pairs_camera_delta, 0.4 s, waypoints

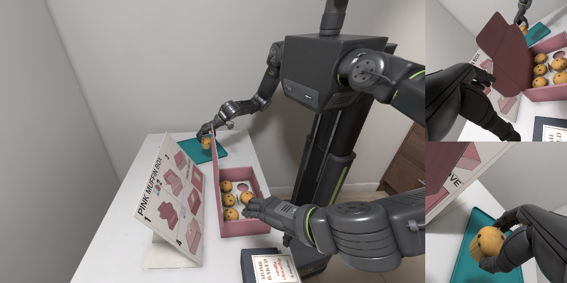R -33 -2 975, -14 82 56, -98 -5 -17, 45, tips 12 10 105, 20 68 106, 5 68 106, -8 36 48, -18 35 44. L 126 187 436, -13 71 69, 63 59 -50, 81, tips 13 10 103, 18 -89 104, 3 -90 105, -11 -90 102, -24 -88 86. Base. Camera 661, -4 -84 -54

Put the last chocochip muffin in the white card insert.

R: position x=+97 y=+29 z=-59 rotation rx=-0.6 ry=-8.8 rz=-6.3 grip=-15 thumb thumb_x=+0 thumb_y=+8 thumb_z=-1 index index_x=+0 index_y=-3 index_z=+0 middle middle_x=+1 middle_y=-3 middle_z=-1 ring ring_x=+0 ring_y=-1 ring_z=+1 little little_x=+0 little_y=+0 little_z=+0 | L: position x=+0 y=+0 z=+0 thumb thumb_x=+0 thumb_y=+0 thumb_z=+0 ring ring_x=+1 ring_y=+0 ring_z=+0 little little_x=+0 little_y=+0 little_z=+0 | base forward=+0 left=+0 turn_left=+0.0
